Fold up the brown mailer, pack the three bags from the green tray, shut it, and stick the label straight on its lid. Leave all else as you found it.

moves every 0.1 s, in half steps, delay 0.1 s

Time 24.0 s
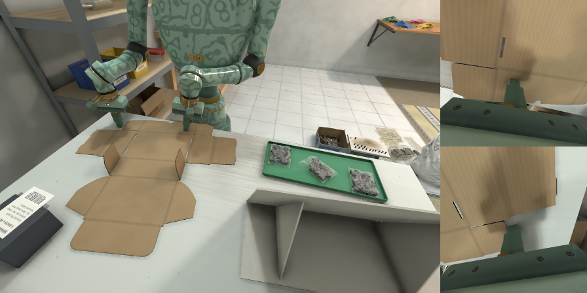C541 R397622422500600500400500508000e406568494 L466621416482598501402482508000e533570458

R508490500498500487500
R509478498499500475500
R513470498498500469500
R515468497496500469500
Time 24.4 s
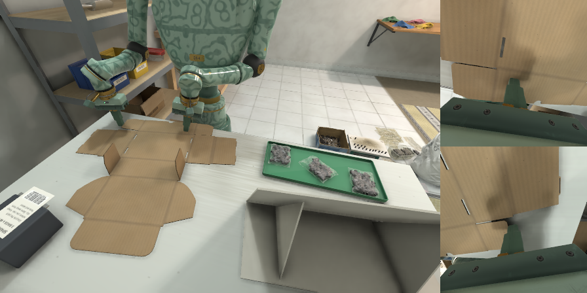C541 R398618422513599499401513508000e405568493 L466621416483598501402483508000e533570458

R519470496496500469500
R524472495498500471500
R527474495498500477500
R534476495499500485500
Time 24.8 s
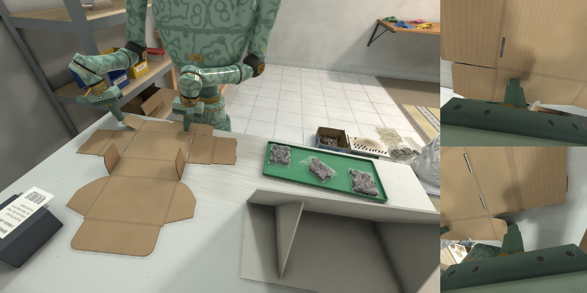C541 R401612421532595497405532507000e403567493 L466621416483599501402483508000e533570458

R552478494e519506498
R566482495e531508498
R571494494e537508499
R564508495e539508500
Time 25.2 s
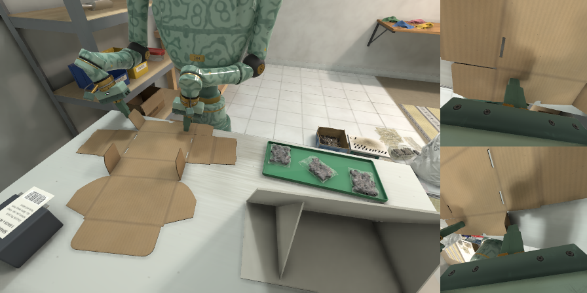C541 R414609420534594497406534507000e408569492 L466621416483598501402483508000e533570458

R556520495502500502500
R550530496500500508500
R538540495501500515500
R525544499501500516500 L500504502
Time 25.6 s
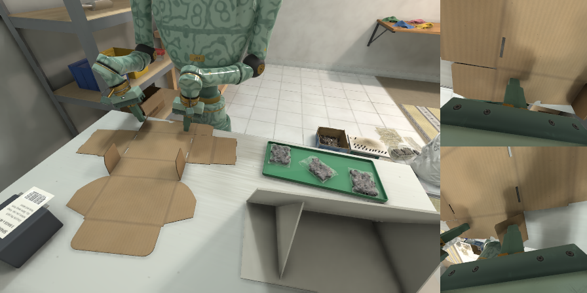C541 R424615419528596498404528508000e416570493 L466621416483598501402483508000e533570458

R512536500501500515500 L508488502502500498500
R504526501500500510500 L522470500501500496500
R500514500 L556474495500500492500
R500508502 L589492491499500485500
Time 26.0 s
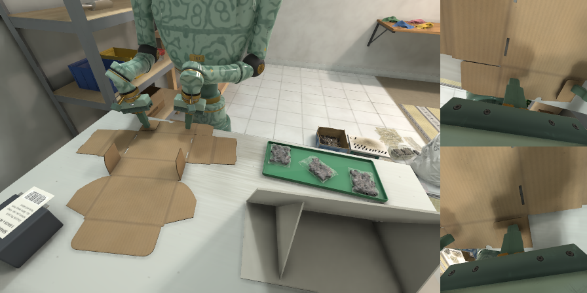C541 R426620419521598497403521508000e417570493 L472617416486599501401486508000e535570461

L606504489500500482500e553502513
L604506490500500482500e555500509
L585512493499500485500
L560520494500500490500
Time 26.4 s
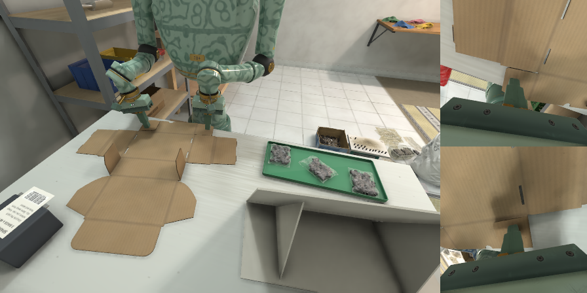C541 R426620419521598497403521508000e417570493 L492618414497600500400497508000e546570463

L533524496
L513524496
L502514498
hold
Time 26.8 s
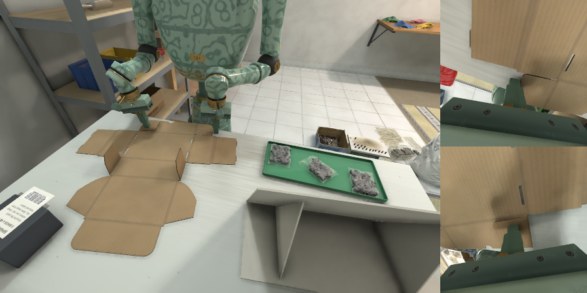C541 R426620419521598497403521508000e417570493 L497622414499600500400499508000e549570463

hold
L494504501
L488500500
L487500502
L492498500500502502500
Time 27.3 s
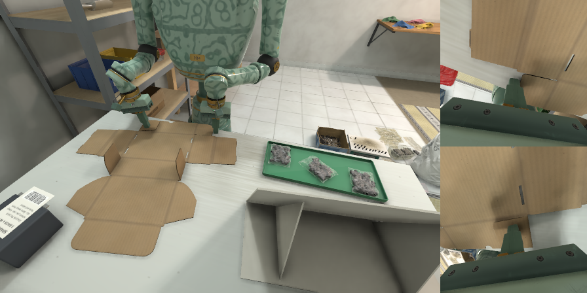C541 R426620419521598498403521508000e417570493 L496622414500600500400500508000e548570463

L494488501500502512500
L492474500501500525500
L487468502504500531500
L485468501504500531500
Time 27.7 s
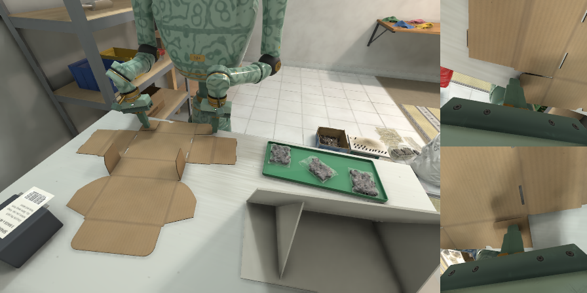C541 R426620419521598498402521508000e417570493 L495618414489599501401489509000e553569464

L481470502502500531500
L477470502502498529500
L473472503502500521500
L467476504502500513500
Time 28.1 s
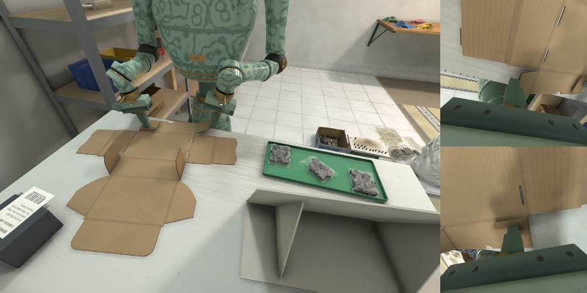C541 R426620419521598498402521508000e417570493 L492612414469595503405469508000e557569466

L448478504
L432484505
L427494506
L431506507
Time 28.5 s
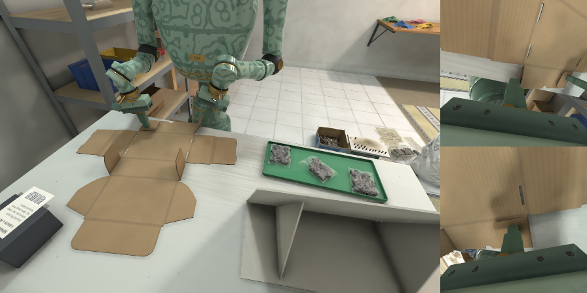C541 R426620419521598498403521508000e417570493 L481608415466594503406466508000e548570464

L442518505498500498500
L450528504500500492500
L465538503499500485500
R500504502500500498500 L475542501497500483500
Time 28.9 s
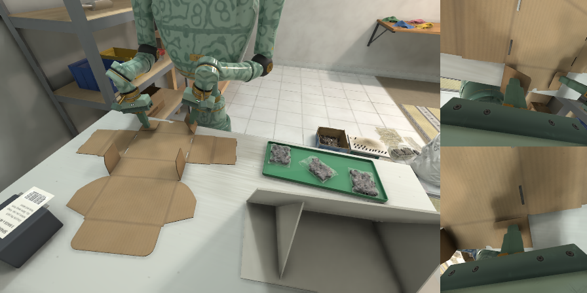C541 R426620419521598498403521508000e417570493 L470613416470595503405470508000e539570461

R495482497500500490500 L487536502499500485500
R488458487500500480500 L496526501500500492500
R484458458500500482500
R487476430498496491500e492498427 L502506500
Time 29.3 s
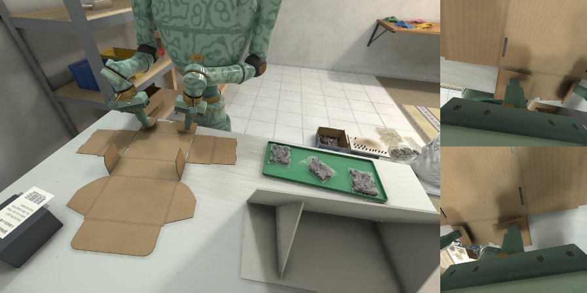C541 R424614417530595497405530508000e415570489 L467620416478598502403478508000e535570460

R503490415494480501500 L502504500
R521500414488460508500
R541506418480438516500
R557510420475420524500
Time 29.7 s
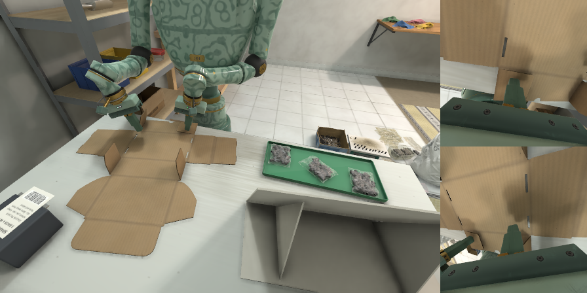C541 R426613400528596498405528487000e414568471 L467620416478598502403478508000e535570460

R567512422473412525500
R569514420471408525500
R564514423471408525500 L502504500500500498500
R559516430473416523500 L504500501500500500500
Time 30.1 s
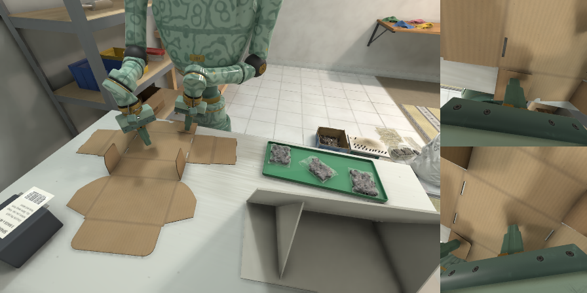C541 R440616383513599492430504428000e415562456 L467620416478598502403478508000e535570460

R540526453483446515500 L508480500500500508500
R521534478491478506500 L516460503501500516500
R507524495 L517458516503500517500
R504514503 L513470529502506513500
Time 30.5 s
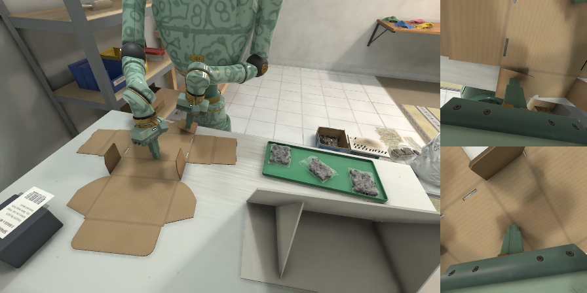C541 R447620374507599485457490410000e417559450 L469614417472596502404472508000e540570463

L495482524495528497500
L475490515487552481500
L460494506483566472500
L457496502481570472500e442490444
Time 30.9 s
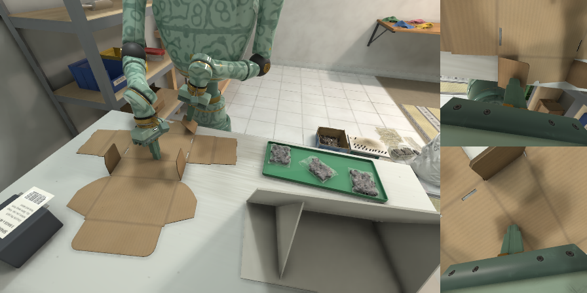C541 R447620374507599485457489410000e417559450 L467611421478597503408478533000e535570459

L455494499479572471500e446484434
L460494498481568472500e450482433
L476496497489542482500e468486457
hold
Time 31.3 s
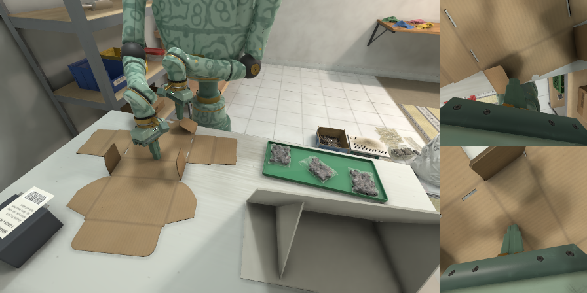C541 R447620374507599485457489410000e417559450 L458610422499600495434503575000e525567447

L500498500500502500500
hold
L498500498
hold
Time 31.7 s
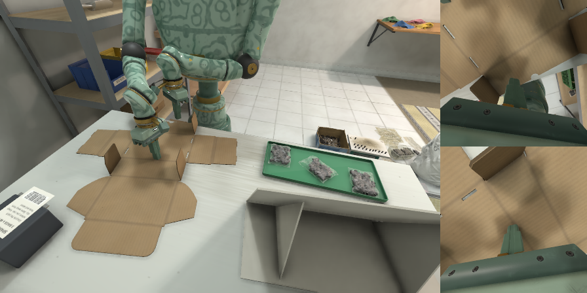C541 R447620374507599485457489410000e417559450 L458610422500600495436504577000e525567447

hold
hold
hold
L513502496502528500540
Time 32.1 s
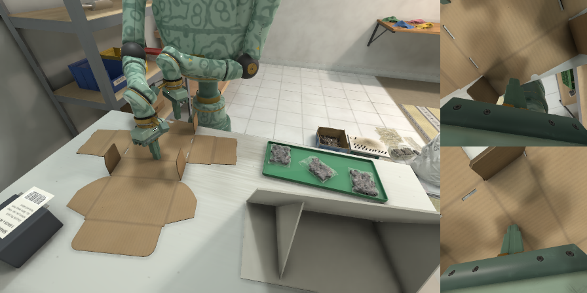C541 R447620374507599485457489410000e417559450 L458610421500600495436504576000e525566447

L524506491504558499540
L531506486504570499540
L531506488504570499540
L531506490505570497540
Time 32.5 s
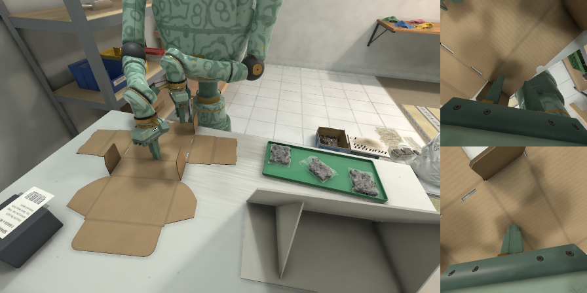C541 R447620374507599485457489410000e417559450 L462611420499600497470502595055e533566439

L535506491505566497525
L551502490504542499500
L563498490
L546502485
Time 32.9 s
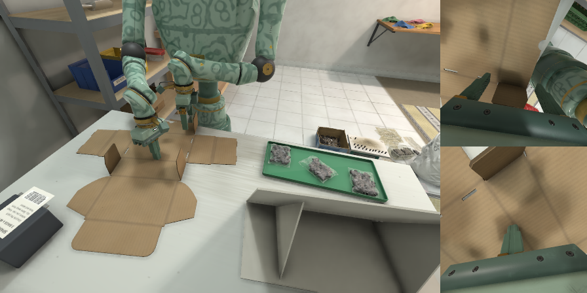C541 R447620374507599485457489410000e417559450 L472612418500600500508500600095e543565435

L516504479
L499488473496500499500
L496470471494500501500
L497462465492498500500
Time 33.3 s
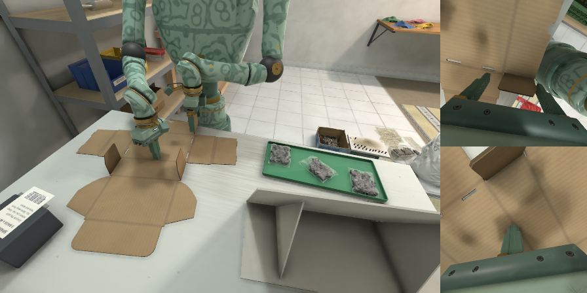C541 R447620374507599485457489410000e417559450 L475610414499600499509501600095e545564433

L496464458492498500500
L495468456492500500500
L495474452
L496482450498498500500
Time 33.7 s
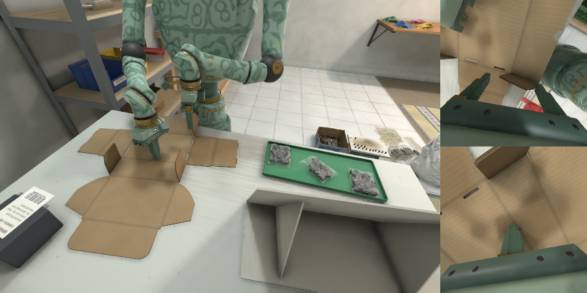C541 R447620374507598484457489410000e417559450 L475603407499600495509505599096e543562428

L496488448500498500500
L496498448502500500500
L496504446
L498512447498498498500
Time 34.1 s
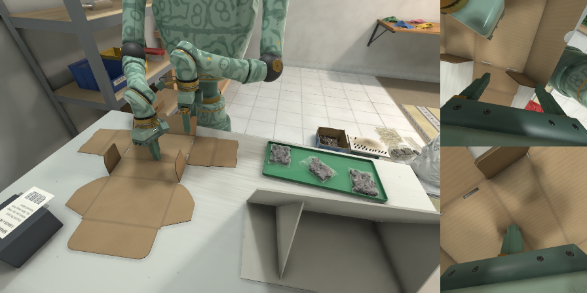C541 R447620374507598484457488410000e417559450 L474600397499600498509502600095e540558422

L498516459498498498500
L503508505496498499500
L505496554490500500500
L502500580485500501500
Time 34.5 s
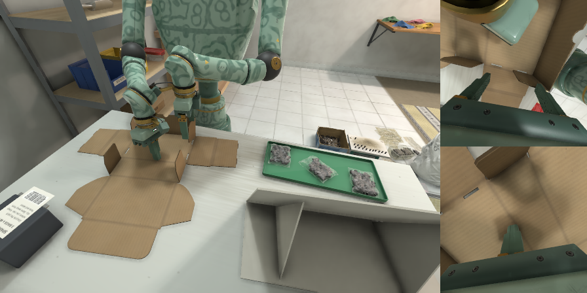C541 R447620374507598484457489410000e417559450 L474600394499600499508501600095e540558422

L495508585484500501500
L484518578482500500500
L472528568482500500500
L455538552483500503500
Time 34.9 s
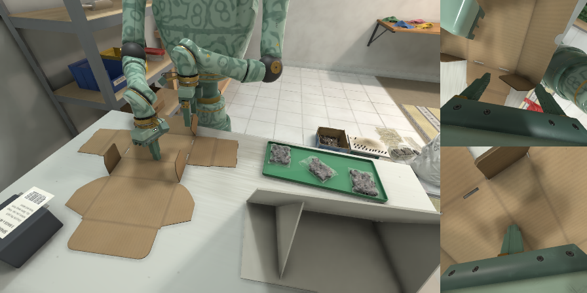C541 R447620374507598484457489410000e417559450 L472603411499599487508513599095e541563432

L447544538483500503500
L464530519
L486510507
L498500500500500500500
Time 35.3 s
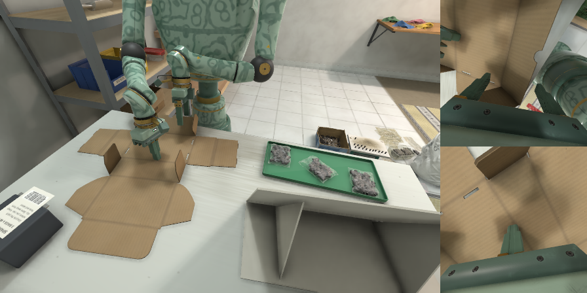C541 R447620374508598484457489410000e417559450 L463610418498597478508522597095e536564434

hold
L496498497
L485494483498502502500
L476488467494504501500
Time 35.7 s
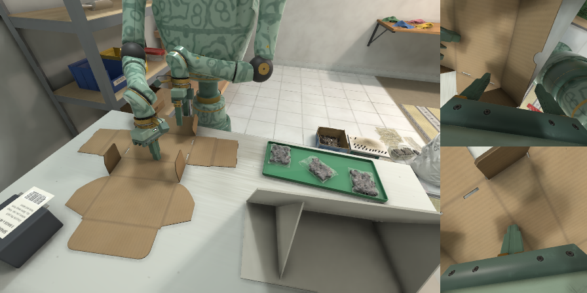C541 R447620374507598484457489410000e417559450 L463609417498597478508523597095e535564434

L476484456494504499500
L483482454498504500500
L490486449508500500500
L496492450516500499500
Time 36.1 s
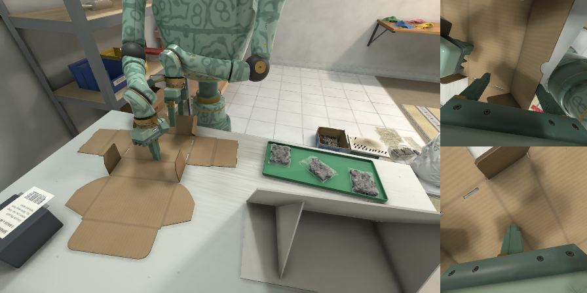C541 R447620374507598484457488410000e417559450 L458606409497597476511524596095e531561429

L498496467513500498500
hold
hold
hold
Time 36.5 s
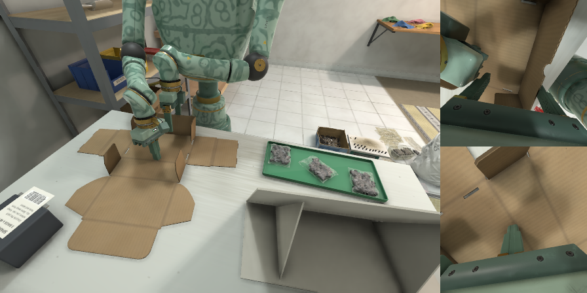C541 R447620374507598484457489410000e417559450 L458605404498599483511517598095e529559426

L501504504504500501460
L502510511508500500460
L502512513511500498460
L502512513511500498460
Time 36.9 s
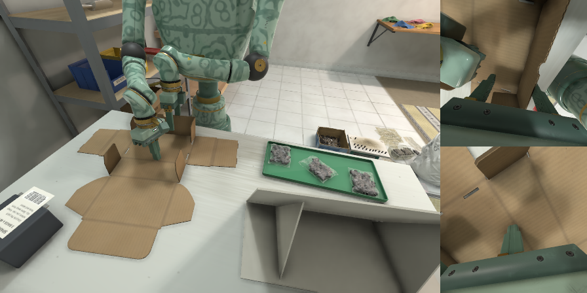C541 R447620374507598484457489410000e417559450 L458607405498599487511513599055e529560427

L502512513511500498460
L502512511510498500479
hold
R501510506504498499500 L501508494500500500500
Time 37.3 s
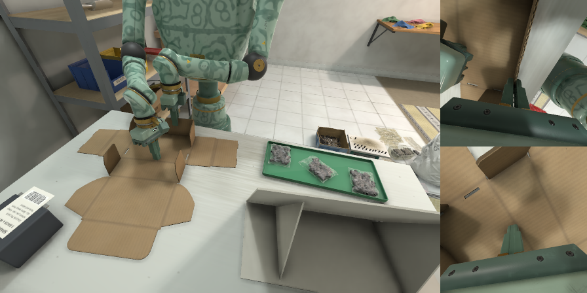C541 R447620374507598484457488410000e417559450 L458608409499600496511505599003e528560428

R490488500506494501500
R471464492507488504500
R446460475511476506500
R426476463515468509500
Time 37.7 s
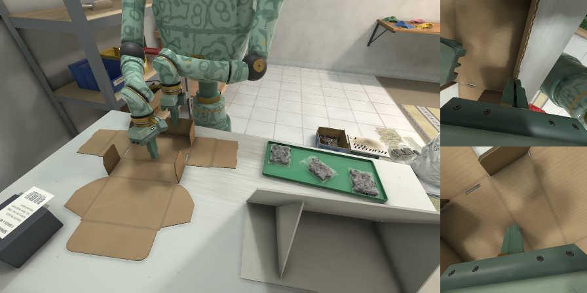C541 R443616372506599488464491407000e414556446 L458608408499600495511505599003e529560427

R417484455516464511500
R421486458514466511500
R450490474509478506500
hold
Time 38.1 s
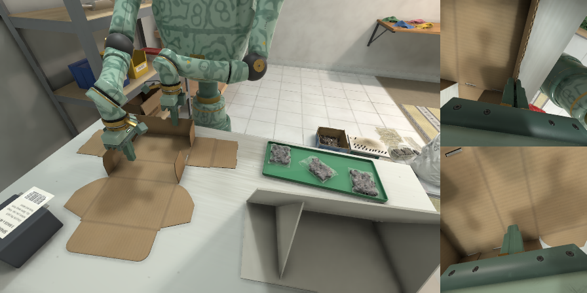C541 R426612364501600500488500401000e412546434 L458608408499600495511505599003e529560427

hold
R500500502
hold
hold
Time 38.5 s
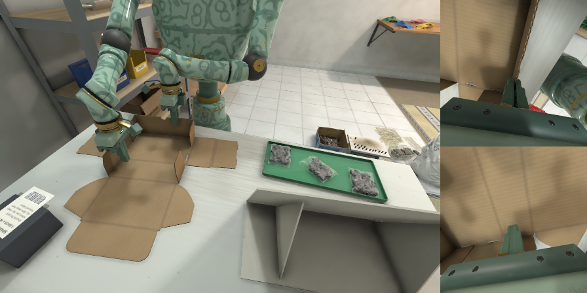C541 R425612364500600500489500401000e412546434 L458608408499600495511505599003e529560427

R498500498500500500540
R495500497500500500540
R493500496500500500540
R490502498500500500540
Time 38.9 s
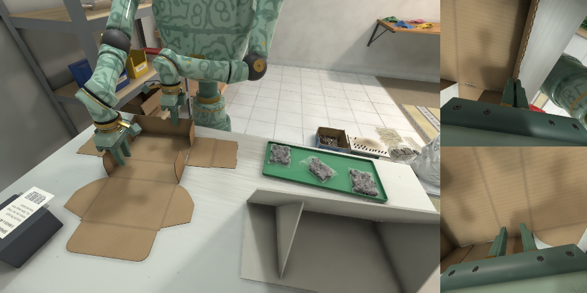C541 R425612363500600500489500401052e412545434 L458608408499600495511505599003e529560427

R490502498500500500540
R486500497500502500514
R463498501
R442496507
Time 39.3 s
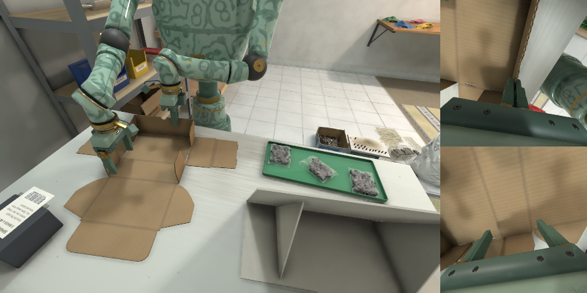C541 R422612363500600500489500401094e410545434 L458608408499600495511505599003e528560427

R454502515
R485504522
R503488525502500500500
R505468527506500501500
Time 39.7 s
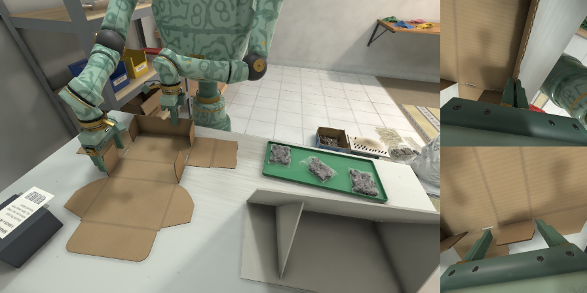C541 R415612366500600500489500401095e405548439 L458608408499600495511505599003e529560427

R504462531508500500500
R503466535509500498500
R504472542
R505478546
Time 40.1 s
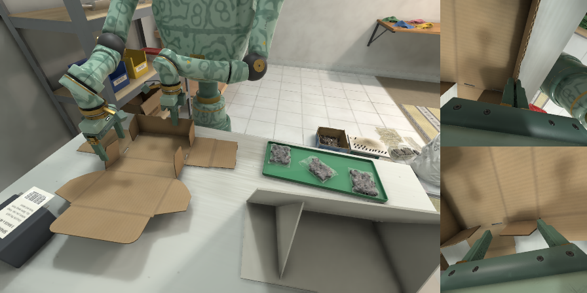C541 R415604373501600504489504401095e402551443 L458608409499600496513504599003e529560427

R507486548
R506494550502500500500
R508500551500500500500
R508508553
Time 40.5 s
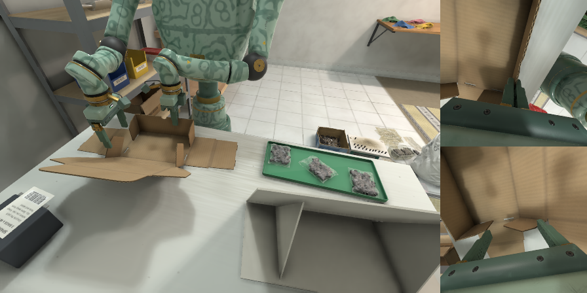C541 R416600382500600502489502401095e399556452 L458608409499600496513504599003e529560427

R506518552502500500500
R506526550
R505528538504500499500
R502526521
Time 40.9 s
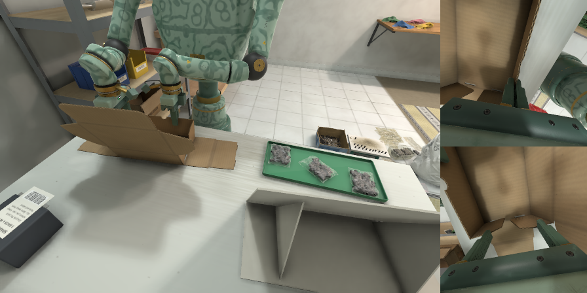C541 R418600392499600498489498401094e397560462 L458608409499600495513505599003e529560427

hold
R499522504
hold
hold
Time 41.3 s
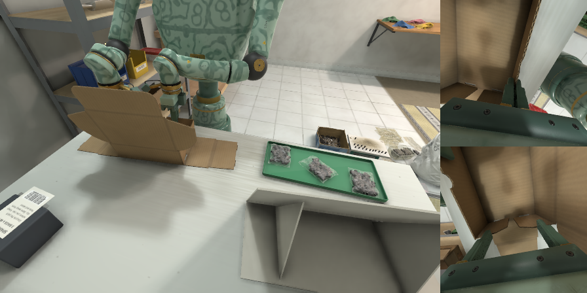C541 R418601393499600497489497401094e397560463 L458608409499600495513505599003e529560427

R500522502511500498466 L503508495500494498515
hold
hold
hold
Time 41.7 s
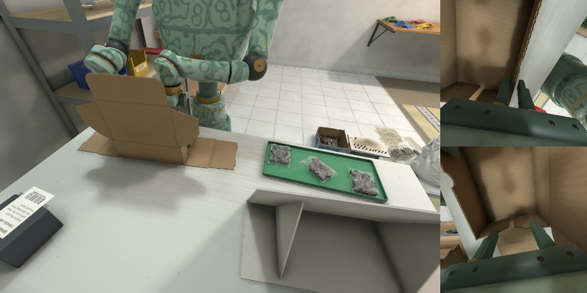C541 R418602393500600499489499401060e397560462 L459609408500600495511505599018e529560427

R498512502 L498494500498500502500
R497512505504504499500 L495466503493496503500
R494512509502508498500 L497438505487490502500
R496512509e504506509 L516438501489480504500
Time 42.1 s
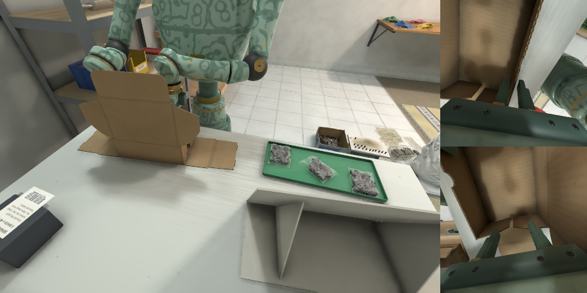C541 R418602394500600500487500401060e397560462 L458604408498600492509508599018e529560428

Re507506505 L542456492493470505500
R501512506 L573478482497458505500
L593494474499450506500
L600500471501446506500
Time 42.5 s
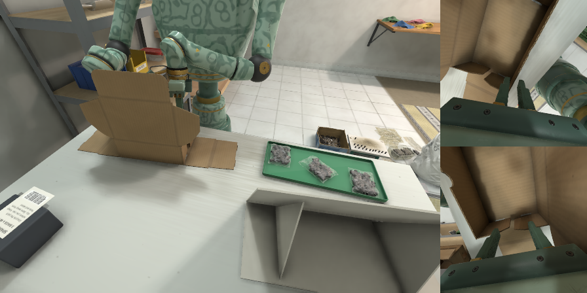C541 R417602394500600501486501401060e397561463 L469596406497599486484513598018e539563432

L602502469503446507500
L598506467503446505500
L593512464503444505500
L586524456507438505500
